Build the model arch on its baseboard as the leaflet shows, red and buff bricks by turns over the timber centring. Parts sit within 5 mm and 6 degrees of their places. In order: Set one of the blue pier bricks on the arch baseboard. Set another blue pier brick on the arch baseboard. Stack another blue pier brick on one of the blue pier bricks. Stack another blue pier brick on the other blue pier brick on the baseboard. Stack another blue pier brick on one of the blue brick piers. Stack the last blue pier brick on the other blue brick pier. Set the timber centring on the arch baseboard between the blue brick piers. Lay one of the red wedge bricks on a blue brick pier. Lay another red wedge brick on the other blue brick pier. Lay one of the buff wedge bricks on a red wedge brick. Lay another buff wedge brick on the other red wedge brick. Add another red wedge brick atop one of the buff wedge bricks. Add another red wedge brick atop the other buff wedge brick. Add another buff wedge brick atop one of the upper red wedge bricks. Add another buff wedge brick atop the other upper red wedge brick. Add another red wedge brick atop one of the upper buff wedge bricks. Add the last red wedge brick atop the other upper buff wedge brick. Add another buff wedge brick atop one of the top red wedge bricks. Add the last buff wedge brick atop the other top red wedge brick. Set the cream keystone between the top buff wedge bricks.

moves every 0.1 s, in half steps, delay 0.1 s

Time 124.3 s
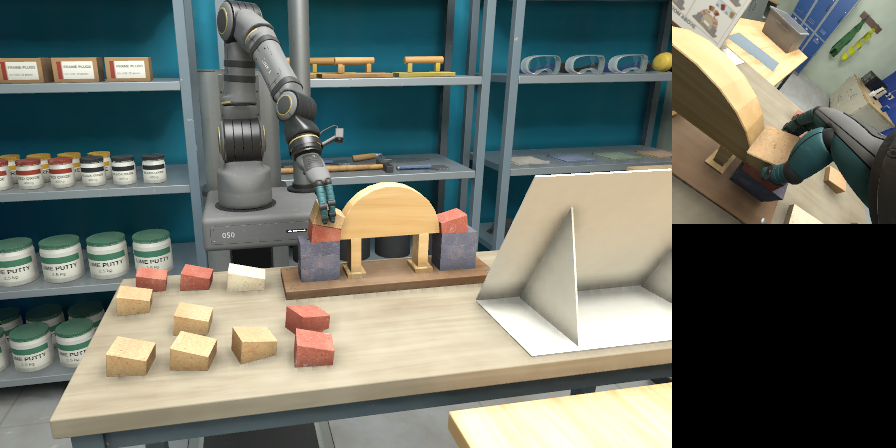C517 R496571484515599503516501401048t512508605i518568605m503568606e448481563

R484468496t500499500i500502500m500502500
R479450493t501496500i500506500m500505500
R470440491t501491500i500510500m500510500
R451444473500500503500t500491500i500510500m500510500
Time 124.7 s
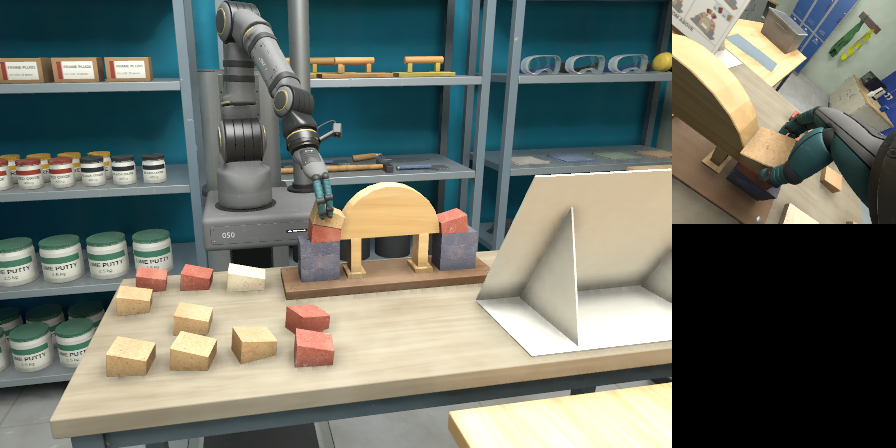C517 R494566483515599503516501401055t513505605i518572606m503572606e445481567

R431454450t500494500
R414476425499502507500t500498500
R402500409500504511500
R398518399497506514500t500501500
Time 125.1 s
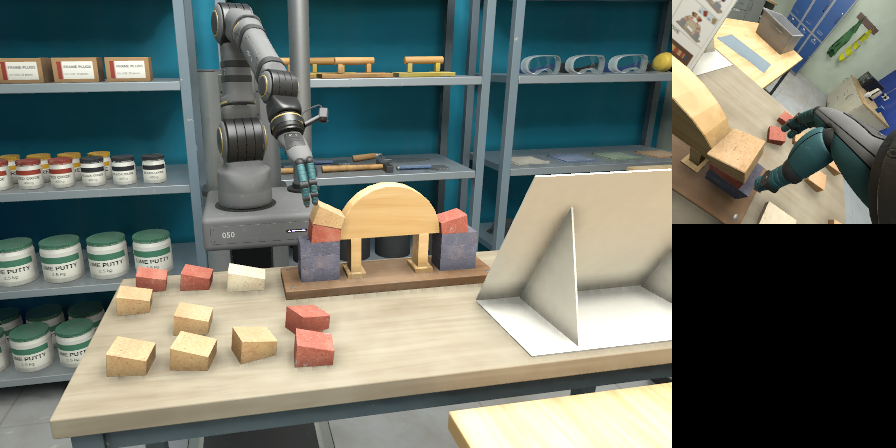C517 R486560478514599503516501401070t513497605i518580606m503580606e443481567

R396532395498506517500
R397538393496506518500
R399544392496506518500
R399546392496506518500
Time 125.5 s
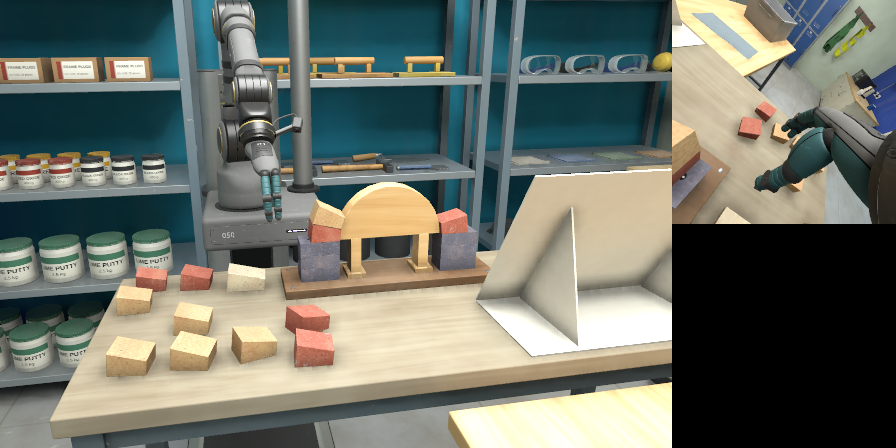C517 R472563463506600502513501401070t513498605i518580606m503580606e446481555

R400548393496506518500
R400548393496506518500
R402550394496504518500
R403550393496504518500
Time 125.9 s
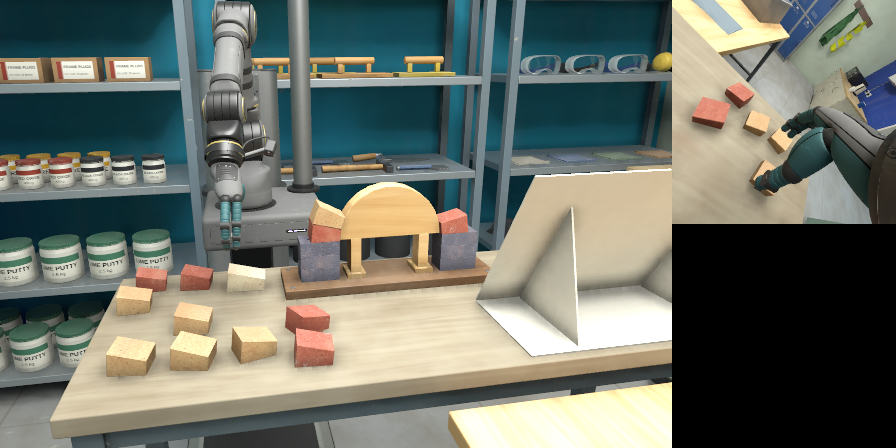C517 R455571445496600501510501401070t513498605i518580606m503580606e449485536

R403552393496504518500
R403552393496506518500
R405556394498506517500
R409558401496506516500
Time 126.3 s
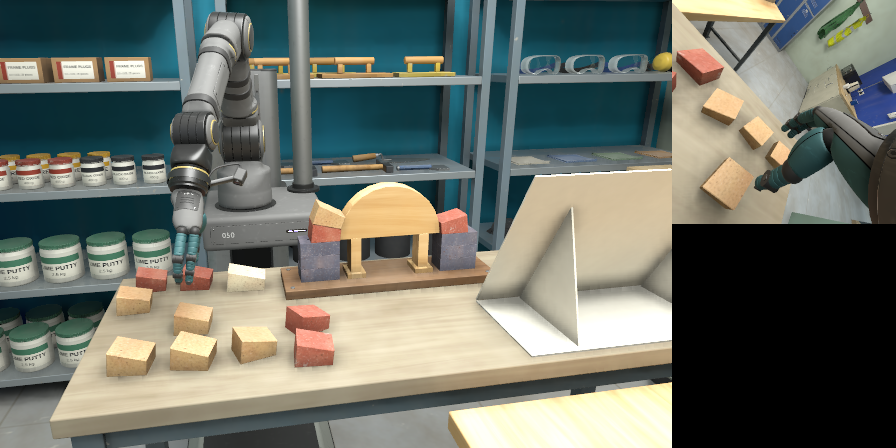C517 R440578429486599500508501400070t513498605i518580606m503580606e448493521

R416558408496504513500
R433554428
R451546447
R471536469
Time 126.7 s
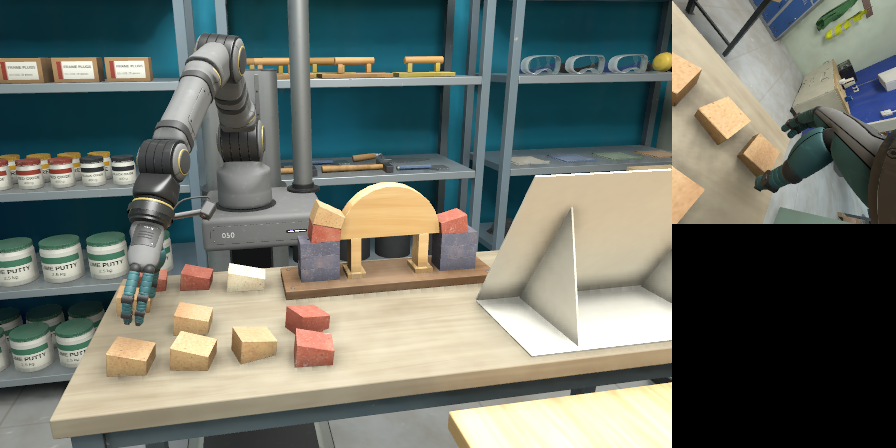C517 R429586417480598499506501400070t513498605i518580606m503580606e445502511

R486526483499500501500
R496516493
hold
hold
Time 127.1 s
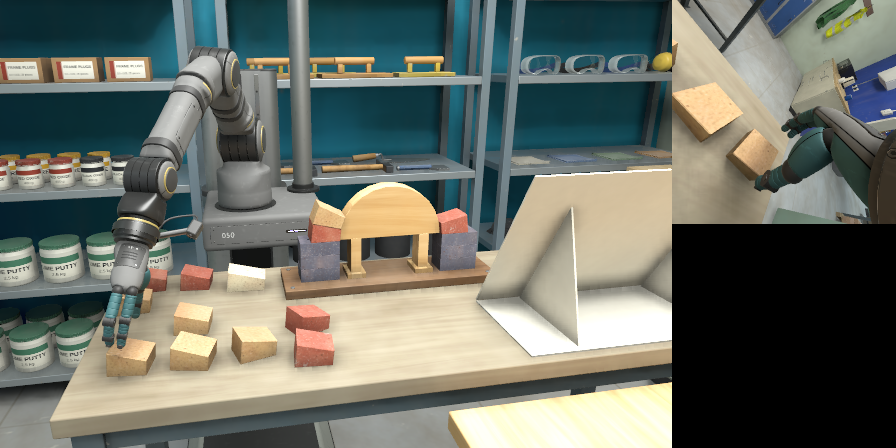C517 R425591413479598499506500400070t513498605i518580606m503580606e443507507

hold
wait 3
R500500503
hold
hold
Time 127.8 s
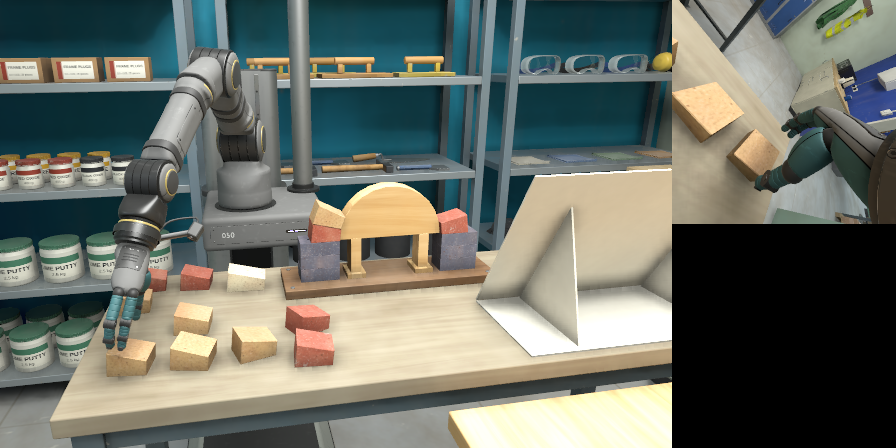C517 R425591413479598499506500400070t513498605i518580606m503580606e443507507

hold
hold
R500518500t500504500i500496500m500496500
R499536501
R499552501t500504500i500496500m500496500
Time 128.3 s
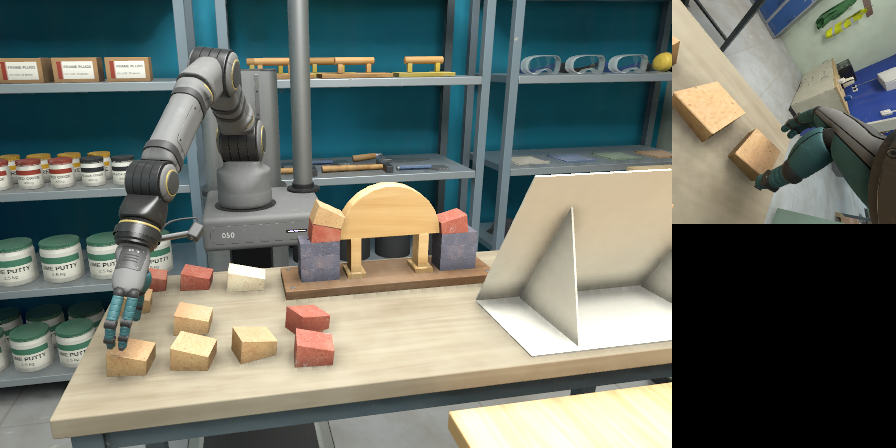C517 R426592413479598499506500400066t513500605i518578606m503578606e443507507

R499558501t500504500i500496500m500495500
R499550501t500504500i500496500m500495500
R499540501t500504500i500496500m500495500
R497524500t500504500i500496500m500495500
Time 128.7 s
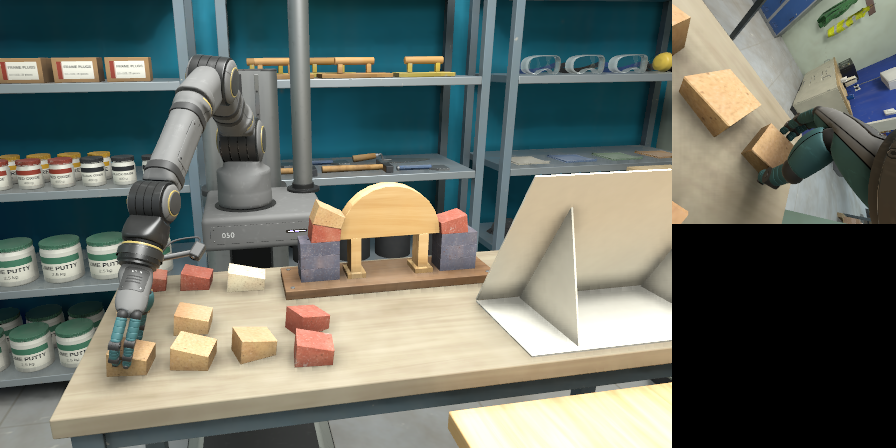C517 R425601413479598499506500400054t513505605i518573605m503572606e443511504

Rt500504500i500496500m500495500
Rt500504500i500496500m500498500
Rt500504500i500495500m500500499
Rt499500500i500500499m500499500
Rt500510499i500494499m500495499
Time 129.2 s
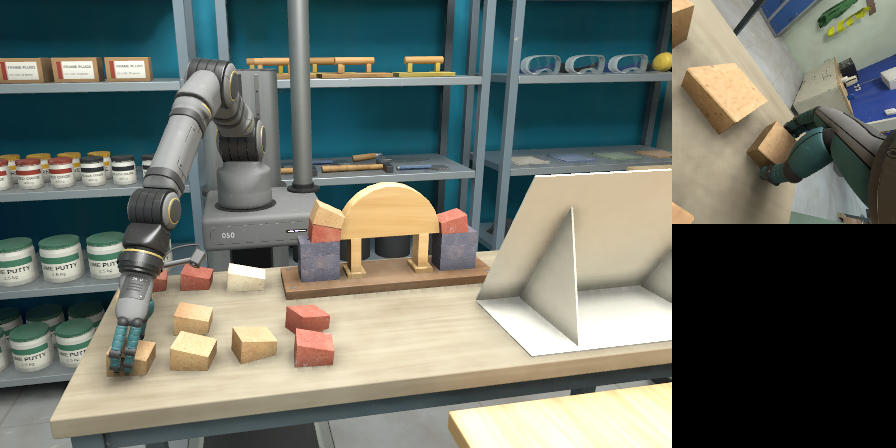C517 R425602413479598499506500400048t513509605i518569605m503569605e442512503

Rt501520497i499487499m500491499
Rt502527494i499482498m500489498
hold
R500498500t502528493i500481496m501488497
R500488500
R500474500
R500454500
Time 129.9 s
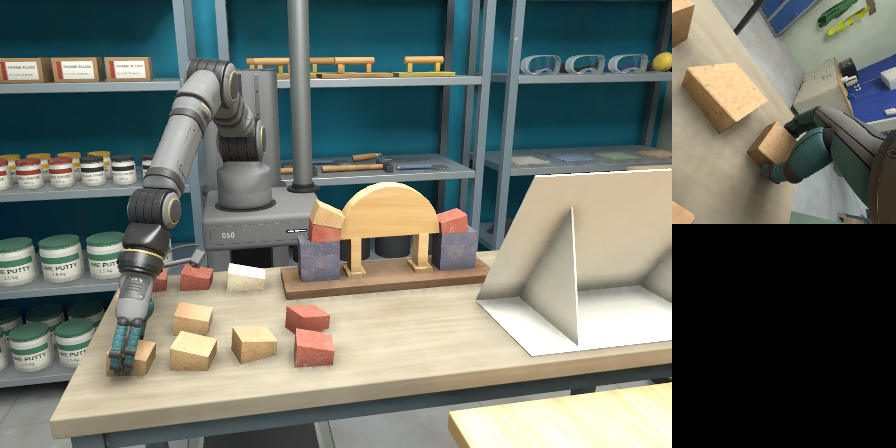C517 R425602413479598499506500400044t513511604i518567605m504568605e442511504

R500436500
R500434500
R500440500
R500460500
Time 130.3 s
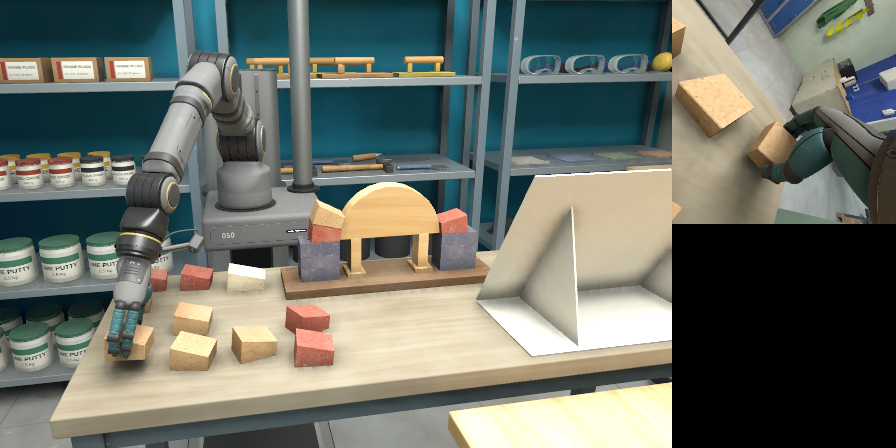C517 R425594413479598499506500400044t513511604i518567605m504567605e443507507

hold
hold
hold
hold
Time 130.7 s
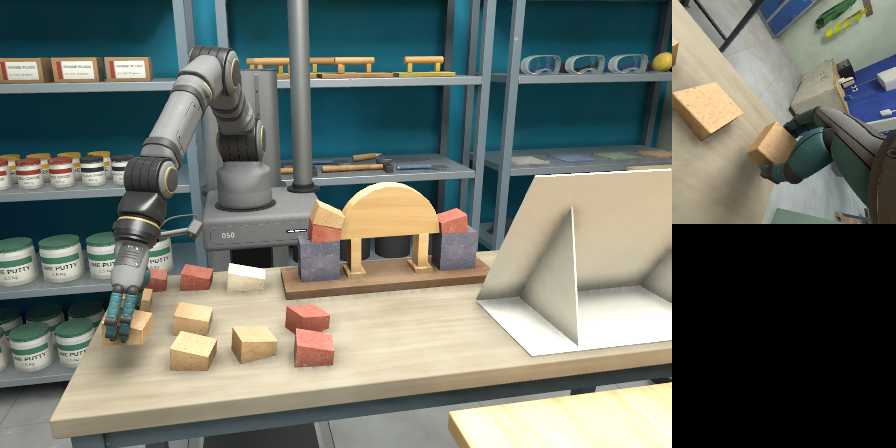C517 R425590413479598499506500400044t513511604i518567605m504567605e443506507

R514486505
R531472514
R566452527
R593440539500498500500
